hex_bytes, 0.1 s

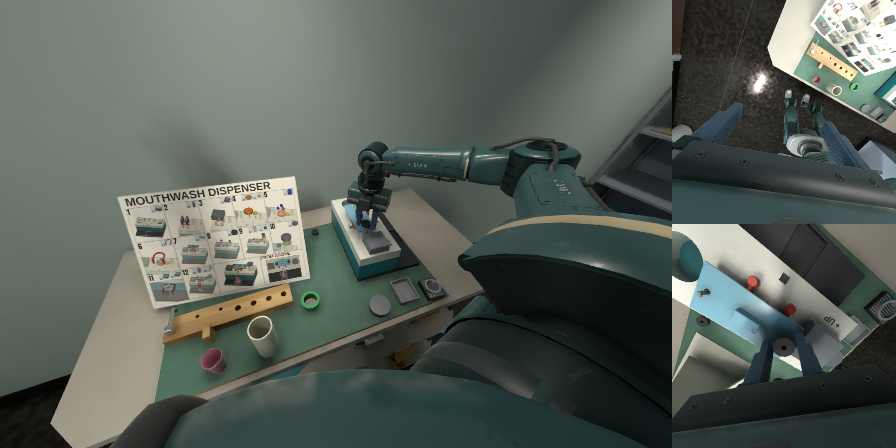R 90 449 505, 0 100 0, 91 0 -42, 33. L -436 0 54, 0 100 0, 82 0 57, 110. Base. Head -35 42. Camera 620, 0 67 74, 100 0 0

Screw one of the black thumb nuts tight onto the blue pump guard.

8008008008037FF55DB41800800800800800800000800800800800800
